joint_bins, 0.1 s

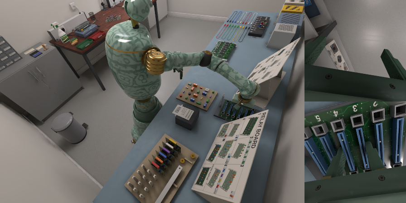R joints 82 0 97 78 75 96 39, 441 -546 852, 0 0 -100, -52 85 0, 39. L joints 14 -3 -22 91 42 -122 65, 399 104 706, 0 0 -100, 0 100 0, 110. Torso joints 326. Base. Camera -166 -869 1697, 16 62 -77, 89 -42 -15

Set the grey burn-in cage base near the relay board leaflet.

128 128 128 128 128 128 128 66 128 128 128 128 128 128 128 255 128 128 128 128
